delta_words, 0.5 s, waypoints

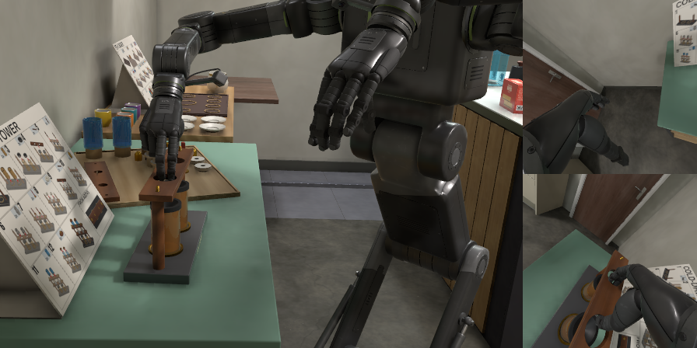R -165 354 1082, -1 100 0, -1 0 -100, 65, tips 14 7 124, 24 87 126, 6 87 125, -10 43 56, -22 41 51. L 121 184 753, 0 100 0, 69 0 72, 96, tips 15 12 123, 21 -106 124, 4 -106 125, -13 -107 122, -28 -104 102. Base. Camera 528, 1 31 95, 100 -4 0

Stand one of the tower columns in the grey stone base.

R left 5 up 34 away 19 open 11t500495500i500505500m500505500r501497506l500498505 L right 0 B500500500
